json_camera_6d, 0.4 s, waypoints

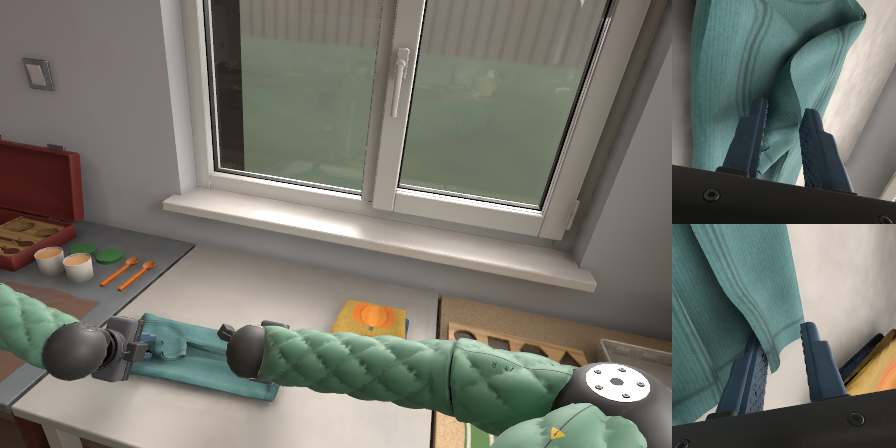R -118 274 878, 9 30 95, 19 -94 28, 26. L -396 256 857, 10 25 96, 19 -96 23, 26. Base. Camera 686, 7 -89 -46
{"right": {"position": [-0.118, 0.274, 0.878], "rotation": [-0.978, -0.153, 0.145, 0.189, -0.942, 0.278], "gripper": 0.026}, "left": {"position": [-0.396, 0.256, 0.857], "rotation": [-0.976, -0.157, 0.147, 0.188, -0.955, 0.228], "gripper": 0.026}, "base": [0.000, 0.000, 0.000]}

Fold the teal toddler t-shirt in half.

{"right": {"position": [-0.122, 0.226, 0.806], "rotation": [-0.978, -0.151, 0.146, 0.209, -0.785, 0.583], "gripper": 0.026}, "left": {"position": [-0.399, 0.208, 0.785], "rotation": [-0.976, -0.162, 0.149, 0.218, -0.785, 0.580], "gripper": 0.026}, "base": [0.000, 0.000, 0.000]}
